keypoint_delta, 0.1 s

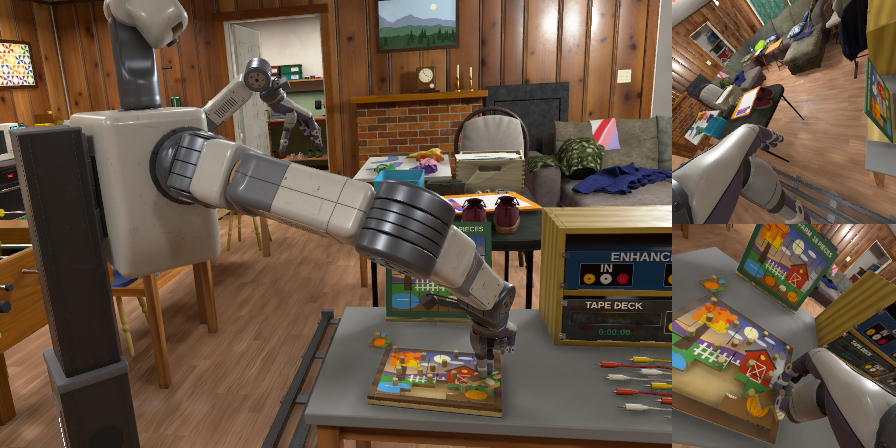R 250 543 948, 0 100 2, 37 -2 93, 3, tips 15 37 124, 24 54 126, 6 56 125, -10 42 57, -21 41 52. L -106 164 1528, 0 100 0, -82 0 -58, 96, tips 15 12 123, 21 -106 124, 4 -106 125, -13 -107 122, -28 -104 102. Base. Camera 611, -1 25 97, 100 6 0

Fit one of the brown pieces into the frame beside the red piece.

R484500503505500503496500497t502508498i499496498m500496498r500499501l500500500 L500500500 B500500500
